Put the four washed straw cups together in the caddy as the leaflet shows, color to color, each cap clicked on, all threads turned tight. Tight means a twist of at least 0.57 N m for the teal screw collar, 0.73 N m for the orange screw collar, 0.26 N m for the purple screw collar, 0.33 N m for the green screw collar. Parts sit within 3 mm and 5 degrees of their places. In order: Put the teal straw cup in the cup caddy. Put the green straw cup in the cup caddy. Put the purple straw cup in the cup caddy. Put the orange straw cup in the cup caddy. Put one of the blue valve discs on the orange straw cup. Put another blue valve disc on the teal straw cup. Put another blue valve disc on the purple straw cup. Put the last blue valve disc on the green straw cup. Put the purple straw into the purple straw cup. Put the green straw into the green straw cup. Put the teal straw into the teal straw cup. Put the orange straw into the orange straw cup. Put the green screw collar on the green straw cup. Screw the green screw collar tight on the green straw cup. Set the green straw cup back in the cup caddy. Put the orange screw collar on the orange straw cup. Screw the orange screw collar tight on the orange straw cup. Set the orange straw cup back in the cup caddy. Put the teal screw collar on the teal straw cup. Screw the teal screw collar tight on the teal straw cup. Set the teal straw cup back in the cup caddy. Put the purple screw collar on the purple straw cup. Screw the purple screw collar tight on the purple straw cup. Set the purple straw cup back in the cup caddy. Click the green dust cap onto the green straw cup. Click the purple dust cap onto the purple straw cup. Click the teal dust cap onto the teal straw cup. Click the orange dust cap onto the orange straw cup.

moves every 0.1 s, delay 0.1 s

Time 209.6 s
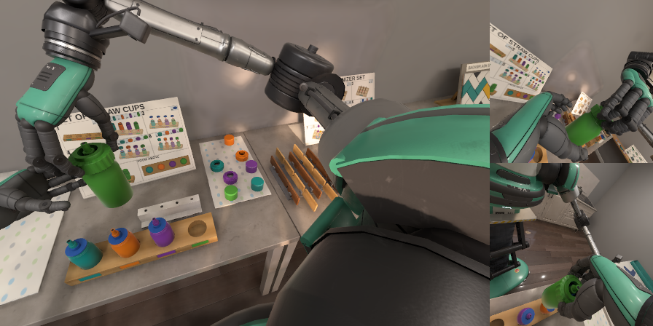C543 R438554314499600500460499408050t516512625i521576626m504578625r487571622l472588609e522534345 L423569313599503513513499401083t515502625i521403625m504404625r488403622l473405607e394573200 E456542

L527500505498500506500
L534502505
R500499500 L534503505
L529503504t500498500i500503500m500503500r500502500l500503501
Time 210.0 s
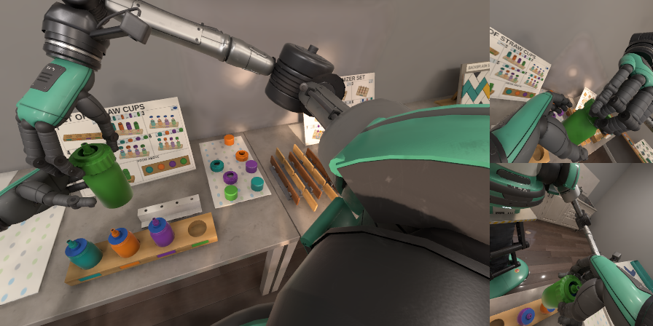C543 R438554314499600500460499408050t516512625i521576626m504578625r487571622l472588609e522534345 L434570316598512513513498401083t515502625i521403625m504404625r488403622l473405607e393572201 E456542

L522502502t500496500i500505500m500505500r500504500l500505502e501500503
L515502501i500505500r500504500l500504502e500499502
L507500501t500497500i500505500m500505500r500504500e500500501
Rt499523497 L503500500t500497500i500505500m500504500r500504500e500501500
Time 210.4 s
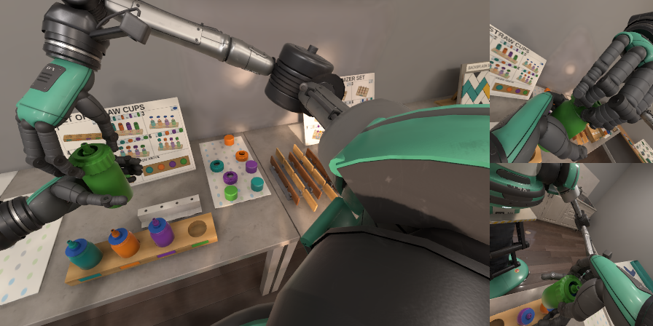C543 R438554314499600500460499408050t516512625i521576626m504578625r487571622l472588609e522534345 L444571317598512513513498401075t515498625i521408625m504409625r488407622l473410609e394573203 E456542

Lt500497500r500504500
Lt500497500i500505500m500504500r500504500l500503500
Lt500497500i500505500m500505500r500505500l500505500
Lt500497500i500505500m500505500l500505500
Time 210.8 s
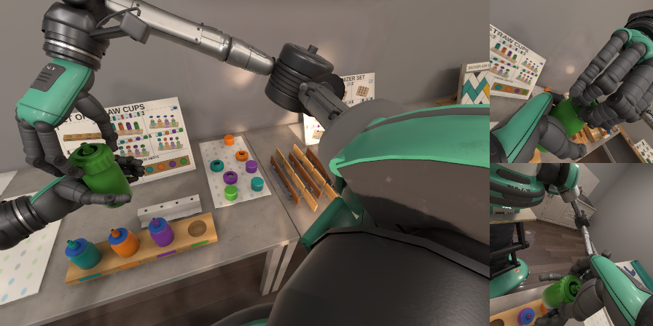C543 R438554314499600500460499408050t515511625i521576626m504578625r487571622l472588609e522534345 L445571317598512513513498401066t515495625i521414625m504413625r488412622l473412609e394573203 E456542

Lt500497500i500505500m500505500r500505500l499505500
Lt500497500i500505500m500505500r500505500l500505500
Lt500496500i500505500m500505500r500505500l500505500
Li500505500m500505500r500505500l500505500
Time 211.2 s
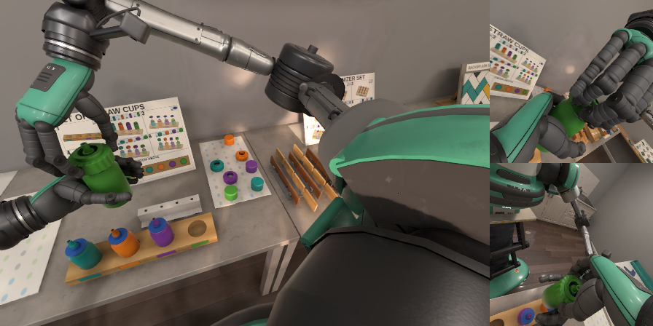C543 R438554314499600500460499408050t515511625i521576626m504578625r487571622l472588609e522534345 L445571317598512513513498401056t515492625i521421625m504420626r488418622l473419609e394573203 E456542

Lt500496500i500505500m500505500r500505500l500505500
Lt500496500i500505500m500505500r500505500l500505500
Lt500496500i500505500m500505500r500505500l500505500
Lt500495500i500505500m500505500r500505500l500505500
